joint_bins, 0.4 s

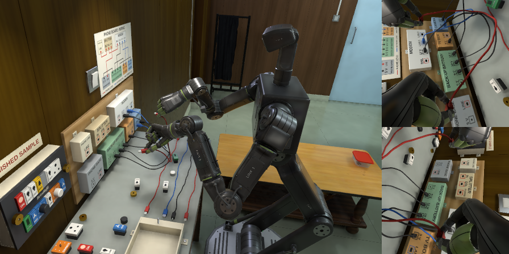R joints 50 12 -43 117 17 -92 -24, 527 -32 243, 66 -32 -68, 44 90 0, 3, tips 14 33 125, 16 56 126, 7 45 63, -10 42 56, -22 41 51. L joints 27 32 -12 130 32 -84 -43, 506 228 215, 65 37 -66, -49 87 0, 2, tips 15 -35 124, 16 -59 126, 6 -45 63, -10 -43 55, -22 -42 50. Torso joints 420. Base. Camera 215 1097 794, 13 -88 -46, -98 -17 5

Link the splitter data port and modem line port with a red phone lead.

158 133 116 79 188 186 92 0 128 128 128 128 128 128 128 128 128 128 128 128 128 128 128 166 125 121 70 192 149 66 0 128 128 128 128 128 128 128 128 128 128 128 128 128 128 128 127 128 128 128
